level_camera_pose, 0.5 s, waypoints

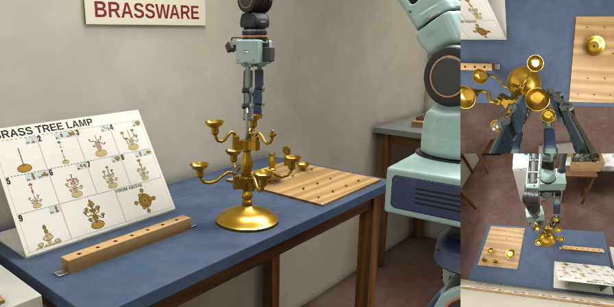R 59 194 1297, -2 100 -3, 47 4 88, 45. Base. Camera 460, 0 23 97, 100 1 0
R515549574498600497547504588045 B500500500

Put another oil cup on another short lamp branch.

R515549574498600497547504588060
